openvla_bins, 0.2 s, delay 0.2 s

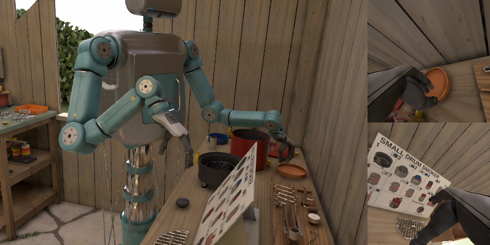R -27 105 892, -6 96 27, 76 22 -62, 96, tips 15 -12 123, 21 106 124, 4 106 125. L 469 176 1378, -9 95 28, -89 5 -46, 20, tips 15 -29 124, 21 -64 125, 4 -65 125. Base. Camera 1401, 6 -96 -27

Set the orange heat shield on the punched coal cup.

128 128 128 128 128 128 255 128 128 128 128 128 128 128 128 128 130 131 129 129 122 125 55 128 128 128 128 128 128 128 128 128 128 128 128
